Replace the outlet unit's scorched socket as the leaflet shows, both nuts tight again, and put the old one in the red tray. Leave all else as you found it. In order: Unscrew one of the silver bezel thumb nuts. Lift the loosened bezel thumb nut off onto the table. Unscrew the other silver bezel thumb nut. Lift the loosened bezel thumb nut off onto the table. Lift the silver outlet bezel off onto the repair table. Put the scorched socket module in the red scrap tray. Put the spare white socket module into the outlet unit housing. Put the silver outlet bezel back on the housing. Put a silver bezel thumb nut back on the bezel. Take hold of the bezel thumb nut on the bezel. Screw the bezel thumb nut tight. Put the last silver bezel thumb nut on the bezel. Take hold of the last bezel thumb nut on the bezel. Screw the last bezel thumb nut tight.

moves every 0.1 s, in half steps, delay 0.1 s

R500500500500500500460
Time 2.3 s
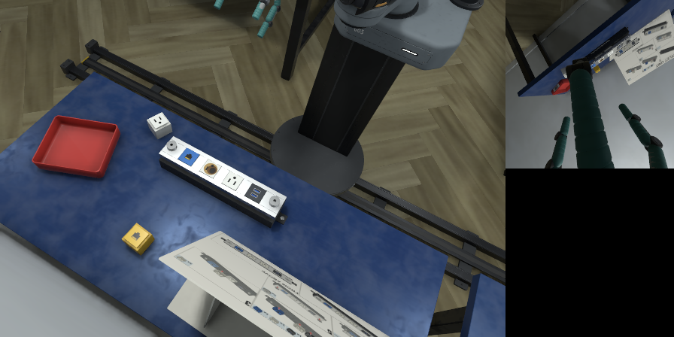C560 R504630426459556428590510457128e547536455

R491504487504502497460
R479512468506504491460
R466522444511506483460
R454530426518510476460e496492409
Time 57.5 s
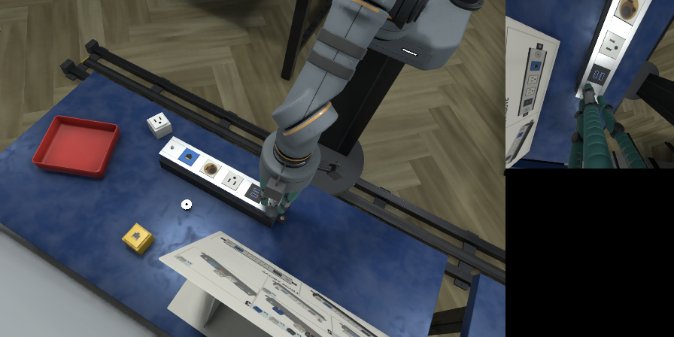C560 R524668332500600500462500593031e548552366

R500500500500618500500
R500500500500618500500
R500500500498616500500
R500500500498616500500
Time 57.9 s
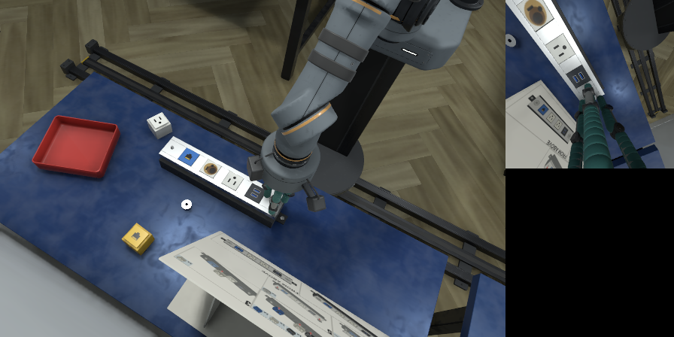C560 R524668332500600500549500587031e550553366

R500500500500618500500
R500500500500618500500
R500500500500602500486
R500500500500518500500
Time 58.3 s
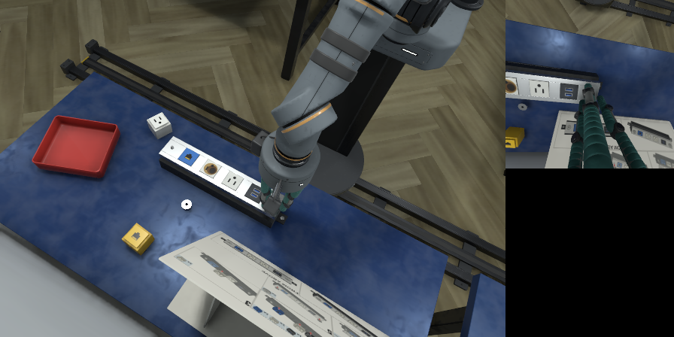C560 R524668332500600500598500518031e552554366

R500500500500430500500
R500500500502388502500
R500500500500380502500
R500498500500382500500
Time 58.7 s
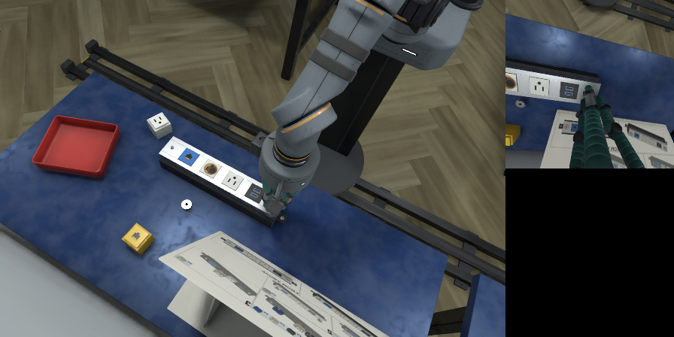C560 R524668332500600500578500563022e550553366

R500498500500382500500
R500498500500382500500
R500498500500382500500
R500498500500382502500
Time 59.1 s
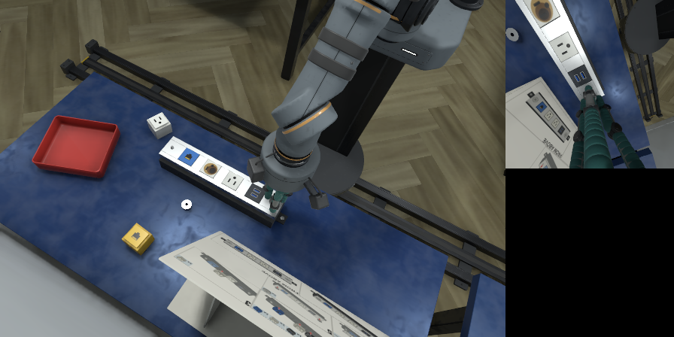C560 R524668332500600500499500600022e548552366

R500498500500382502500
R500498500500382502500
R500498500500382500500
R500498500500382500500
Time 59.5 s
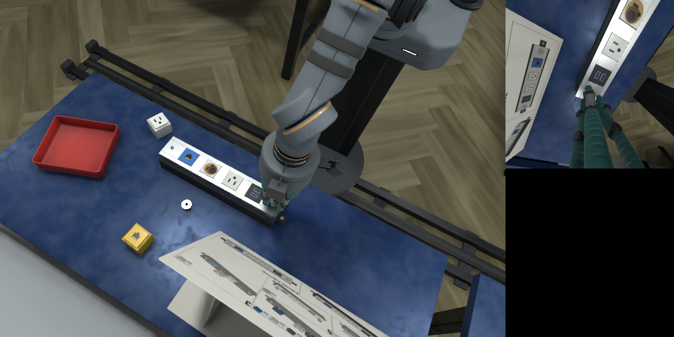C560 R524668332500600500429500570022e547551367

R500498500500382502500
R500498500500384502500
R500498500500382502500
R500496500500382502500
